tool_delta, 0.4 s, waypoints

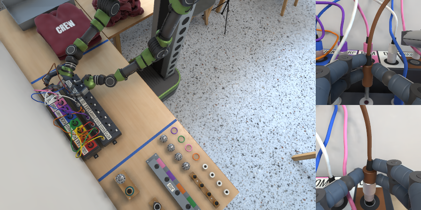R -517 1119 522, -76 16 -63, -64 -7 76, 10, tips 0 -13 144, 12 13 146, -12 15 147. L -393 1152 491, -77 2 -63, -63 6 77, 6, tips 0 12 144, 12 -11 146, -12 -12 147. Base. Camera 2020, 9 93 35, 100 -9 0

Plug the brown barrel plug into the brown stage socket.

R489499502499501497490t500519491i500485494m500483493 L488501501500502500494t500481491i500516493m500518492 B500500500
